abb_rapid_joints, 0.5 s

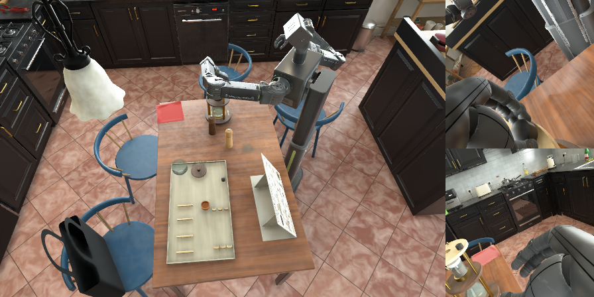R joints -49 43 67 130 120 -67 22, 301 -342 448, 8 86 -50, 100 -9 0, 27, tips 13 20 105, 18 59 106, 3 59 106, -11 60 102, -23 61 92. L joints 97 36 -107 89 134 -76 -93, 459 104 347, 0 0 -100, 71 70 0, 17, tips 13 -24 104, 20 -53 105, 6 -55 105, -9 -36 47, -18 -35 43. Torso joints 864. Base. Camera -268 1220 1516, 32 -49 -81, -84 -55 0
T_ROB_R: MoveAbsJ [-48.8,42.7,66.9,129.8,119.8,-67.1,21.8], vmax, fine, tool0;
T_ROB_R: g_MoveTo 27.1;
T_ROB_R: Set_thumb [12.6,19.5,104.6];
T_ROB_R: Set_index [17.7,59.1,105.7];
T_ROB_R: Set_middle [3.0,59.3,105.8];
T_ROB_R: Set_ring [-10.6,59.8,102.5];
T_ROB_R: Set_little [-23.1,60.9,92.2];
T_ROB_L: MoveAbsJ [97.0,35.9,-107.4,88.8,133.9,-75.7,-93.4], vmax, fine, tool0;
T_ROB_L: g_MoveTo 17.4;
T_ROB_L: Set_thumb [13.0,-24.2,104.1];
T_ROB_L: Set_index [19.9,-53.4,104.7];
T_ROB_L: Set_middle [5.5,-55.0,104.7];
T_ROB_L: Set_ring [-8.5,-35.5,47.1];
T_ROB_L: Set_little [-18.1,-34.7,42.7];
Set_torso [864.1];
Set_base [0.0,0.0,0.0];

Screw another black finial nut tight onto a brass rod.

T_ROB_R: MoveAbsJ [-48.8,42.9,67.4,129.9,120.1,-67.3,22.1], vmax, fine, tool0;
T_ROB_R: Set_thumb [12.5,19.5,104.6];
T_ROB_R: Set_ring [-10.6,59.0,102.4];
T_ROB_L: MoveAbsJ [98.7,32.9,-109.8,86.0,136.2,-79.6,-100.5], vmax, fine, tool0;
T_ROB_L: g_MoveTo 2.4;
T_ROB_L: Set_thumb [13.0,-35.6,100.7];
T_ROB_L: Set_index [18.8,-48.5,103.7];
T_ROB_L: Set_middle [4.5,-48.6,102.2];
T_ROB_L: Set_ring [-8.7,-36.0,46.5];
T_ROB_L: Set_little [-17.6,-34.0,43.3];
Set_torso [861.8];
Set_base [-0.1,0.1,0.0];
